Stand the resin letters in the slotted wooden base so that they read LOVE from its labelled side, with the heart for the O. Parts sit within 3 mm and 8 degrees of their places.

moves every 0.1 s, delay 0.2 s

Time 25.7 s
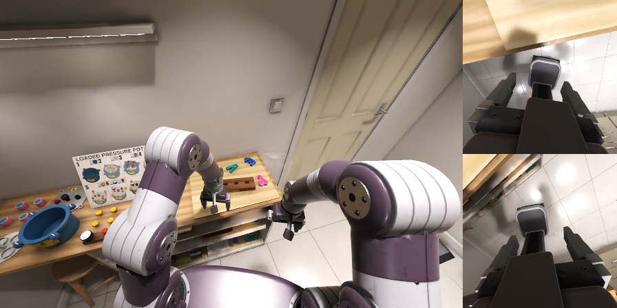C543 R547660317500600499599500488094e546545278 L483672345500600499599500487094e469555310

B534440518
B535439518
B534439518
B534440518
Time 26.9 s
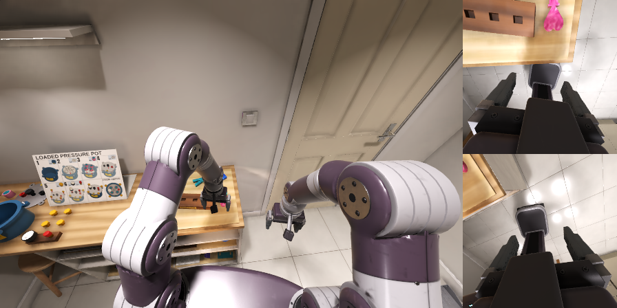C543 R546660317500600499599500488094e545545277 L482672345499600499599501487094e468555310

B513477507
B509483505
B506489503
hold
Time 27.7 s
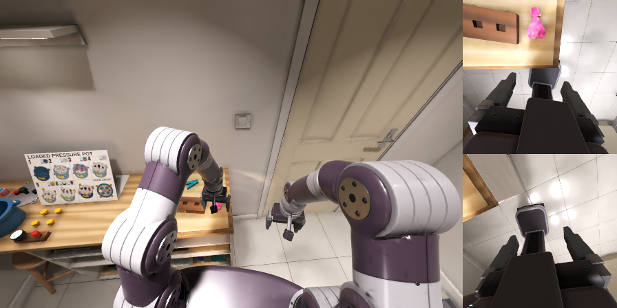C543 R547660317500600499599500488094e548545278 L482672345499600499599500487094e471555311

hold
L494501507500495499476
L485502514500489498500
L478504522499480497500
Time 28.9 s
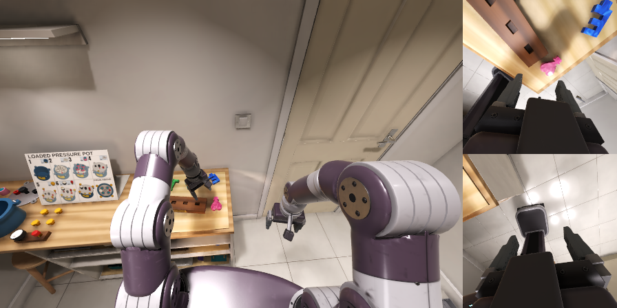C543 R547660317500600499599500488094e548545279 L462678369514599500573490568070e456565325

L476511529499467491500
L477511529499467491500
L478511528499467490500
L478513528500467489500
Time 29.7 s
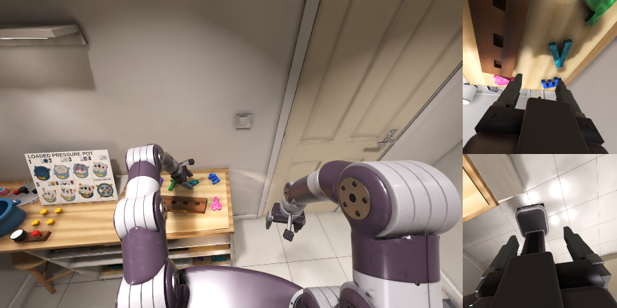C543 R547660317500600499599500488094e549545278 L442690395535592519478488597070e437586335

L485520520500475486500
L490519513501480490500
L496515507501487494500
L499508502501493497500
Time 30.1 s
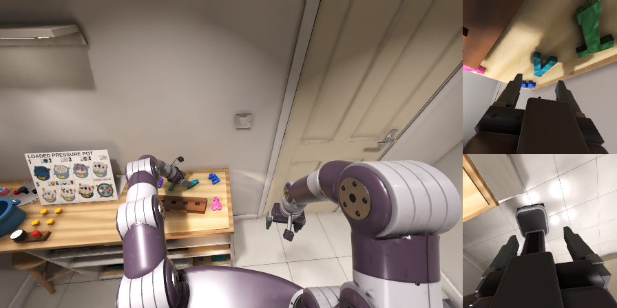C543 R547660317500600499599500488094e549544278 L435699405543584533440499580070e429603337

hold
hold
hold
hold
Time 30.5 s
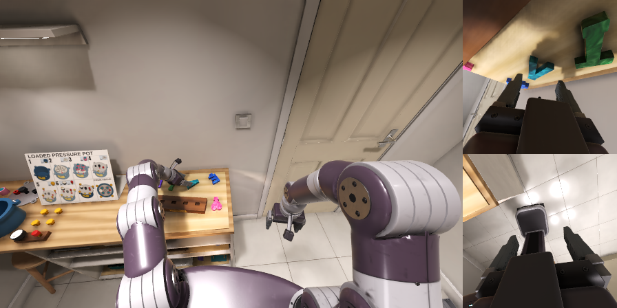C543 R547660317500600499599500488094e549545278 L434702406543582538433501574070e427608337

hold
L502497498
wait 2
L501499499
hold
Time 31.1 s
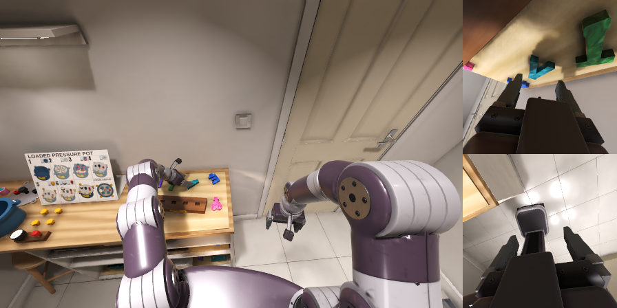C543 R547660317500600499599500488094e549545278 L434702406543582538433501574070e427607337

L501500499
L500506499
L499512498
L499515498
L500515499
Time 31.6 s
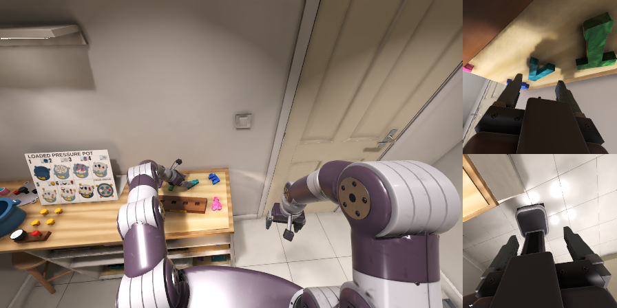C543 R547660317500600499599500488094e549545278 L434704406543582537433501575070e427608337

L501513499
L501508499
L501504499
hold
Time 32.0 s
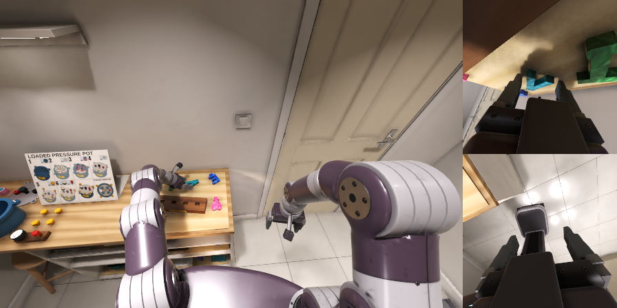C543 R547660317500600499599500488094e549545278 L434711406543582537433501575070e427615337

hold
hold
L500498499500500500460
L500498499500500500460
L501499499501500500460
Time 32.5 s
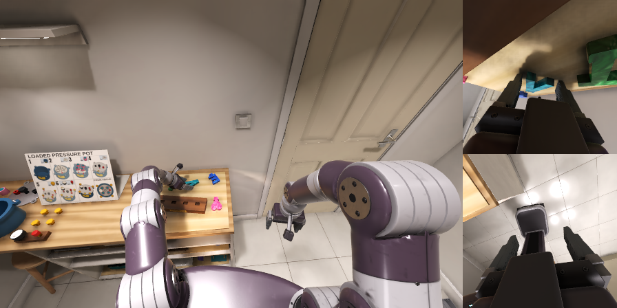C543 R547660317500600499599500488094e549545278 L434712406543582538433501575070e427616337

L501499499501500500490
L501499498500500500490
L501499499500500500490
hold
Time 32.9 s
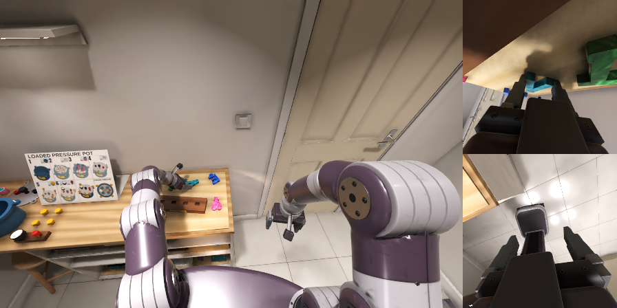C543 R547660317500600499599500488094e549545278 L434711406543582538433500575053e427616337

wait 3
L501488498
L501477497500500502500
L500471492501504509500
L500469485501509516500
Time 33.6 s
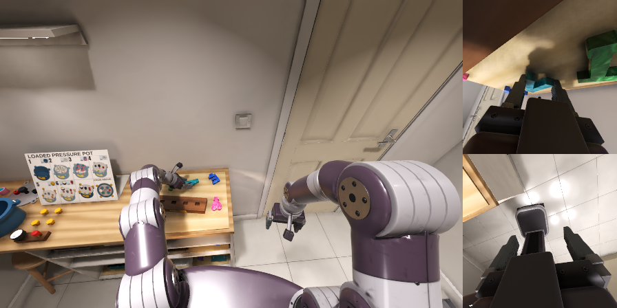C543 R547660317500600499599500488094e549545278 L434708406543582538433500574053e427614337

L500472482501515522500
L500478481502520526500
L499483482502523526500
L499486484502524525500
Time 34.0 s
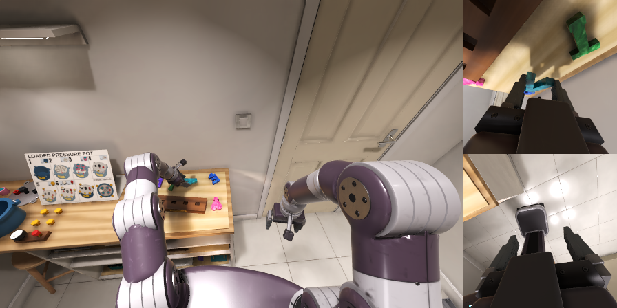C543 R547660317500600499599500488094e549545278 L433697400526590535449482584053e431595336

L499488484503525525500
L499489484504526524500
L500489485504527523500
L501490485504527522500
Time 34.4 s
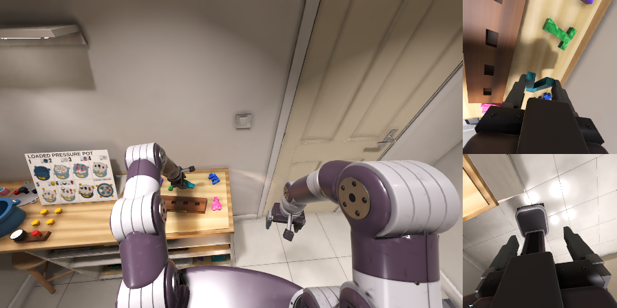C543 R547660317500600499599500488094e549545278 L432691393504594535493466594053e439582333

L500491485505527521500
L500491484506528520500
L501491484507529519500
L502492485508529518500
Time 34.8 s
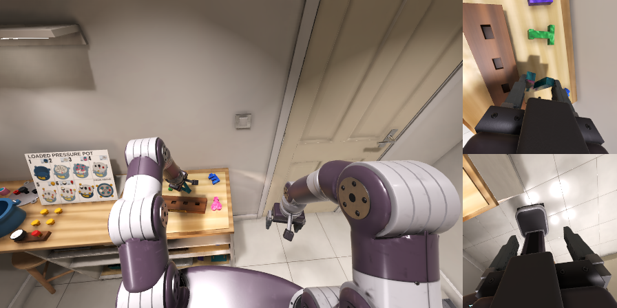C543 R547660317500600499599500488094e549545278 L432687387490589544543464583053e444575330

L503492484508529516500
L504493483509529514500
L505494481512529512500
L506495479515528510500
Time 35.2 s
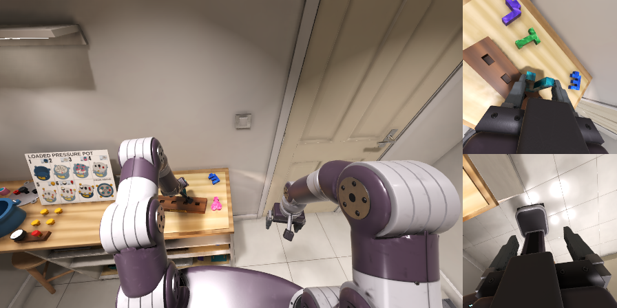C543 R547660317500600499599500488094e549545279 L434684381491580559583473549053e444572325

L507498480517525506500
L508502481517522502500
L506508487513515500500
L503512494507507499500
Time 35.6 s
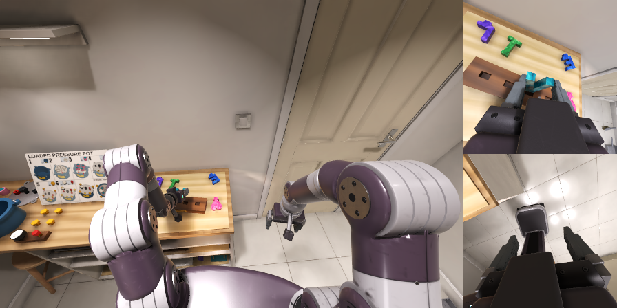C543 R547660317500600499599500488094e549545279 L437682372510564576597478506053e435575322

L502508498
L501502499500501500500
hold
hold
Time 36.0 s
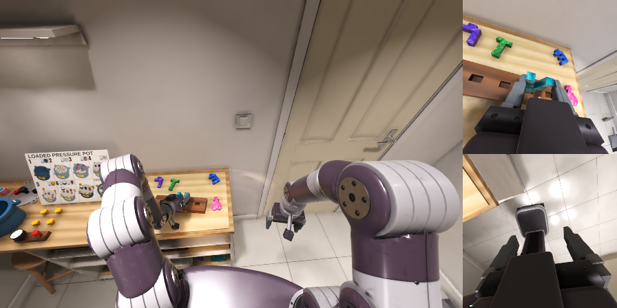C543 R547660317500600499599500488094e549545279 L439686370519556580597477493053e427584322

hold
hold
L500500499
L499500499
hold
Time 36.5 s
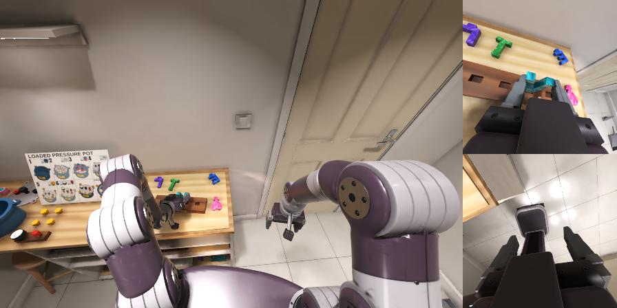C543 R547660317500600499599500488094e549545279 L438686370520556580597477493053e427584323

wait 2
L501499499
L502501499
L502503499501500500500
L501503499
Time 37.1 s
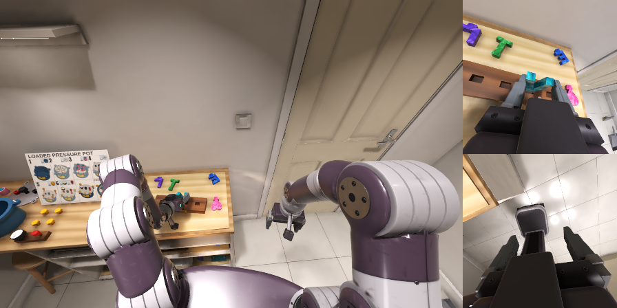C543 R547660317500600499599500488094e549545279 L438686370519556580597477493053e427585323

L501503499
L501504499
L500504499
L500504499
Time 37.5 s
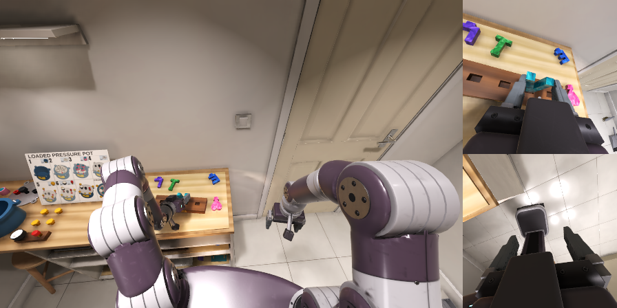C543 R547660317500600499599500488094e549545279 L438688370520556581597477493053e427587323

L501504499
L501504499
L500504499
L500504499
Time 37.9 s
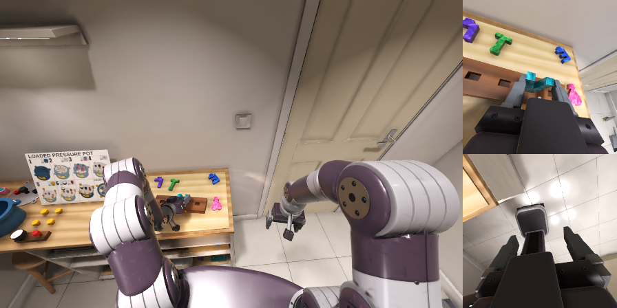C543 R547660317500600499599500488094e549545279 L438691370520556581597477493053e426589324

L500504499
L501504499
L501499499
hold
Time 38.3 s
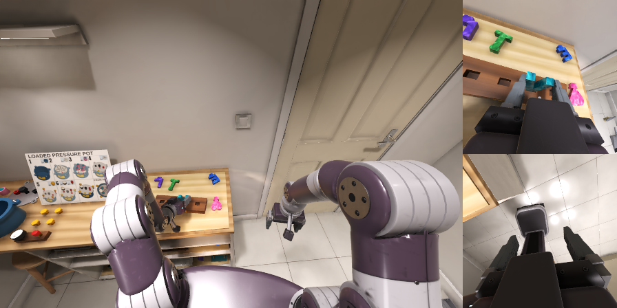C543 R547660317500600499599500488094e549545279 L438693370520556581597477493053e426592325

hold
hold
hold
hold
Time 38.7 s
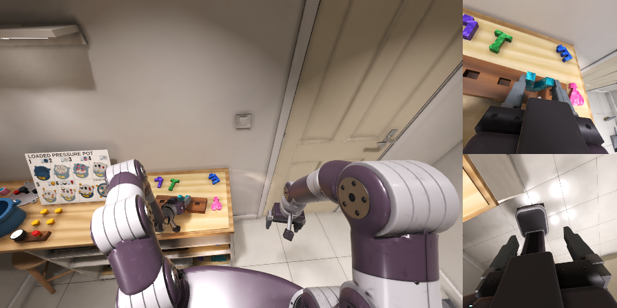C543 R547660317500600499599500488094e549545279 L438693370520556581597477493053e426591325

L500499499500500500520
hold
hold
hold
hold
